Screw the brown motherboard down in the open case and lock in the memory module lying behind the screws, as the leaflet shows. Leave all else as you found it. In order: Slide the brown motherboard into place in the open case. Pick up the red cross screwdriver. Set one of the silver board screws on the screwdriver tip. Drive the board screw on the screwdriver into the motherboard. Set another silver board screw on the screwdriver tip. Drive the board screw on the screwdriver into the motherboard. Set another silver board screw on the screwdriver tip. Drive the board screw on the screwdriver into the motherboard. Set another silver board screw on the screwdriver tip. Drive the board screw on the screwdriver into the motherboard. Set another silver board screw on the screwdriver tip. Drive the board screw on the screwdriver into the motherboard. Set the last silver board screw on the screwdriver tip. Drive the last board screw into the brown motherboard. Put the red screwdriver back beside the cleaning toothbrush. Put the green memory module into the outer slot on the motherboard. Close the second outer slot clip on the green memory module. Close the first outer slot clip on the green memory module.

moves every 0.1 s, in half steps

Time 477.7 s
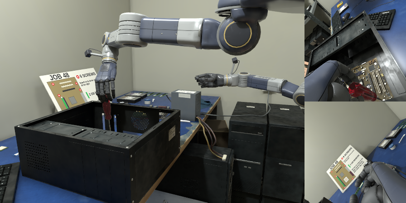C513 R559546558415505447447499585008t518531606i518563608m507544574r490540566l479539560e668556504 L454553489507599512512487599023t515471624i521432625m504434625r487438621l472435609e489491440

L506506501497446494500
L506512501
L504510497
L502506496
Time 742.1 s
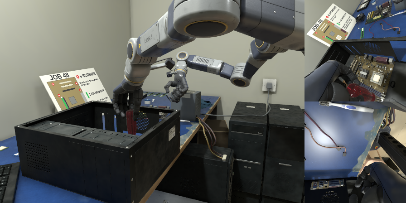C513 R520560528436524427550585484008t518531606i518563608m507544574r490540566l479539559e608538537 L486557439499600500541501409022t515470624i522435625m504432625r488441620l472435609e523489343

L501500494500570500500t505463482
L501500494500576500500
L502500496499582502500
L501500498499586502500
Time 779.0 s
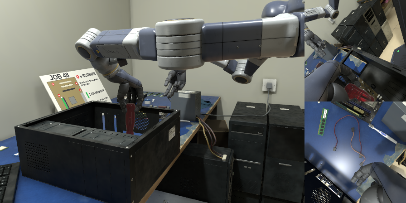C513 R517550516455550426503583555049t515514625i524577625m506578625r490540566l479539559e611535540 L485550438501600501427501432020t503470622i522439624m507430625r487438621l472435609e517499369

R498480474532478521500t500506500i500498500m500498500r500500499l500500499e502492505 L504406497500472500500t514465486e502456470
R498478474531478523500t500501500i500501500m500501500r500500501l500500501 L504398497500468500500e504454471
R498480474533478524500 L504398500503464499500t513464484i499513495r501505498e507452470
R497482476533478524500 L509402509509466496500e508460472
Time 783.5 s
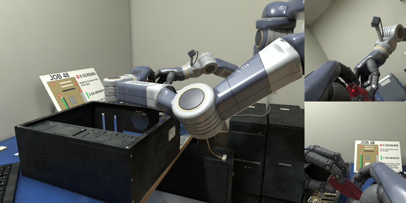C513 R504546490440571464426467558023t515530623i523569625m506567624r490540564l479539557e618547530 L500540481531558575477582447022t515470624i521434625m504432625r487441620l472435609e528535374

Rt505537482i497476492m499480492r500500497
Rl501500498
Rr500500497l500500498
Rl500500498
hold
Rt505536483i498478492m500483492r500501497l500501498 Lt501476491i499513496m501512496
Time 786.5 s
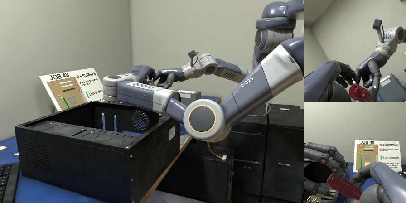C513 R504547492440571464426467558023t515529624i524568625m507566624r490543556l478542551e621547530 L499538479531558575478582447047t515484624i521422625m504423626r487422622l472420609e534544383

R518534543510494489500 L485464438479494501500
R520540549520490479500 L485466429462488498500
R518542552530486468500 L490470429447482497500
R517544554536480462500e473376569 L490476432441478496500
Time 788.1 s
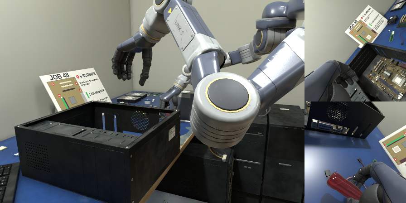C513 R521588541501600498406500467022t515529624i524568625m507566624r490543556l478542551e619516547 L489524421482598508574519435047t515484624i521422625m504423626r487422622l472420609e531527339

R504546505502490501500e489536490 L495488432507458522500
R501538498e492524494 L497492449508468515500
R503528499e493516496 L499494463507478513500
R503514499t505532486m498484493 L499496479
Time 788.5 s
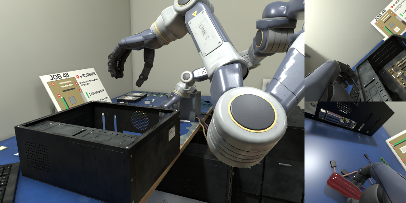C513 R521597542500600499407500463022t515529624i524568625m507566624r490543556l478542551e617522545 L487522409467594507584533457047t515484624i521422625m504423626r487422622l472420609e536531334

L501498494499496502500
hold
hold
hold
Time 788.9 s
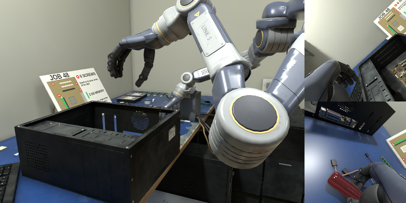C513 R521598542500600499407500463022t516529624i523568625m505565624r490543556l478542551e617522545 L487522409466594506585533458047t515484624i521422625m504423626r487422622l472420609e536531334

hold
R500496500
hold
hold
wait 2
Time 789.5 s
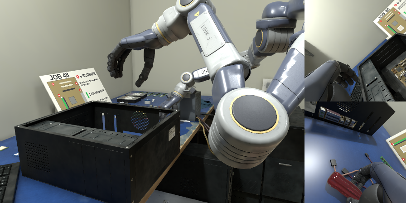C513 R521598542500600499407500463022t516529624i523568625m505565624r490543556l478542551e617522545 L487522409466594506585533458047t515484624i521422625m504423626r487422622l472420609e536531334

R503502499
hold
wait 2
Rt503533485
hold
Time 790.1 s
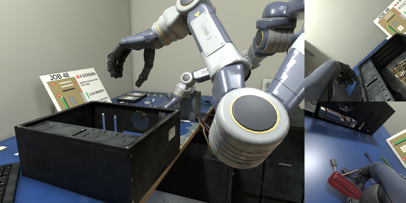C513 R521598542500600499407500463022t516529624i523568625m505565624r490543556l478542551e617522545 L487522409466594506585533458047t515484624i521422625m504423626r487422622l472420609e536531334

R502502496
hold
hold
Rt502526490i499484495m500488495
Rt501509498i500495499m500496499
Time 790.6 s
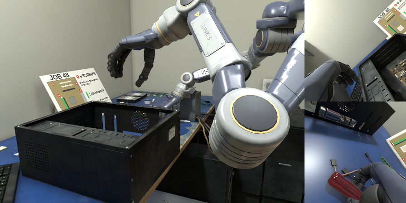C513 R521598542500600499407500463023t515529624i524568625m505565624r490543556l478542551e617522545 L487522409466594506585533458047t515484624i521422625m504423626r487422622l472420609e536531334

Rt500499500i500501500m500501500
R503502499t500498500i499502500m500502500
Rt500497500i499503500m500503500
Rt500497500i500504500m500504500
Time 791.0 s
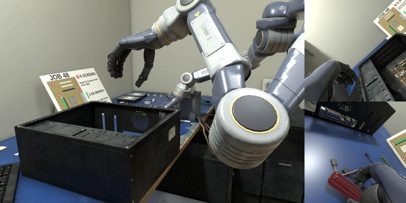C513 R521598542500600499407500463028t515526624i523571625m505568625r490543556l478542551e617523545 L487522409466594506585533458047t515484624i521422625m504423626r487422622l472420609e536531334

Rt500491500i500508500m500508500r500498504l500498504
Rt500493500i500505500m501506500r500499503l500499503
Ri500501500m501504501r500498507l501498506
Rr500500504
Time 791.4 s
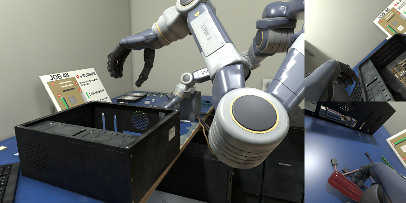C513 R521599542500600499407500463042t515519624i523577625m506575625r490542560l478540554e617523545 L487522409466594506585533458047t515484624i521422625m504423626r487422622l472420609e536530334

Rr500500504l500500503
Rr500500502l500500502
Rr500500502l500500502
hold
Rr500499501
R501494498r500499501
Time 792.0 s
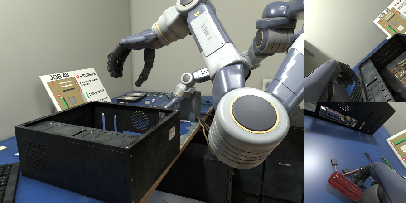C513 R521599542500600499407500463042t515518624i523575625m506575626r490541565l478539559e617523545 L487522409466594506585533458047t515484624i521422625m504423626r487422622l472420609e536530334

R501482498
R503468499r500500501
R503454499
R502442496e504468509
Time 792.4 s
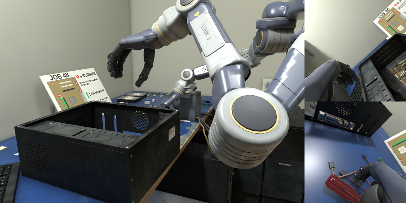C513 R521592542500600499407500463042t515518624i523575625m506575626r490540566l478539559e618519546 L487522409466594506585533458047t515484624i521422625m504423626r487422622l472420609e536531334

R502434496e503458511
R501432498e502458510
R501456498
hold
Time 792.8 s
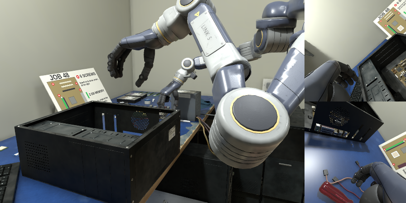C513 R521580542500600499407500463042t515518624i523575625m506575626r490541566l478539559e620511548 L487522409466594506585533458047t515484624i521422625m504423626r487422622l472420609e536530334

hold
hold
Rt500499501i500502501m500499499
Rt500493502i499509502m499490495
Rt500482502i496520501m499477480
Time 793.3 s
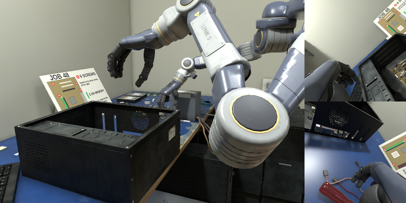C513 R521580542500600499407500463046t515514625i523581627m506569622r490540566l478539559e620512548 L487522409466594506585533458047t515484624i521422625m504423626r487422622l472420609e536530334

Rt500475499i495524498m500471461
Rt500477497i494521496m501480457
Ri495511497m501492472
hold
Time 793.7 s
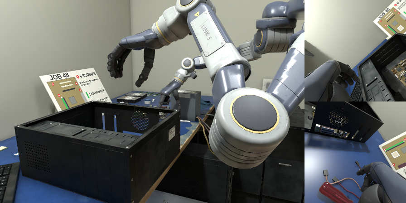C513 R521580542500600499407500463071t515489623i516605624m506544577r490541566l478539559e620512548 L487522409466594506585533458047t515484624i521422625m504423626r487422622l472420609e536530334

Rm500500496
hold
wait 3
R485488508500504500500t500507502i500492502
R467478521500508500500t500515501i500484500
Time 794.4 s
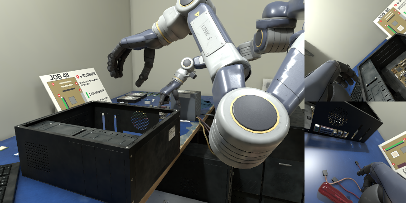C513 R521580542500600499407500463072t515488623i515605624m506544574r490540566l478539559e618511548 L487522409466594506585533458047t515484624i521422625m504423626r487422622l472420609e536530334

R449470530500512500500t500515500i500484497
R436466537502516501500t500510498i500488492e436478505
R429462542502520501500t500508493i501488483e431472502
R425456544502520501500t501511486i501489486e429476497
